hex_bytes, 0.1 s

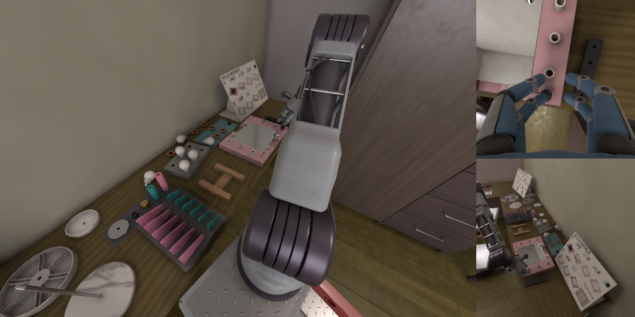R 252 496 790, -36 92 15, 38 0 92, 29, tips 18 -23 146, 18 23 146, -18 22 146, -18 -22 146. Base. Camera 571, 0 72 70, 100 0 0

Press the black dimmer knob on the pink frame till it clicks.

7E780682D800800800C48800800800800800800800800800800800800800800800
